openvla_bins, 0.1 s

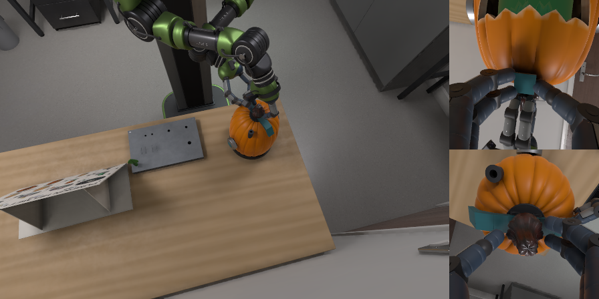R 115 -132 804, -1 36 93, -71 -66 25, 45, tips 0 -32 145, 12 31 146, -12 31 147. L 68 -179 862, 42 91 2, 89 -42 17, 18, tips 0 19 145, 12 -18 146, -12 -15 146. Base. Camera 959, 1 -36 -93

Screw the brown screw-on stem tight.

128 128 128 128 130 135 90 128 129 128 128 127 128 128 126 128 128 128 128 128 128 128 6 128 128 128 128 128 128 128 128 128 128 128 128
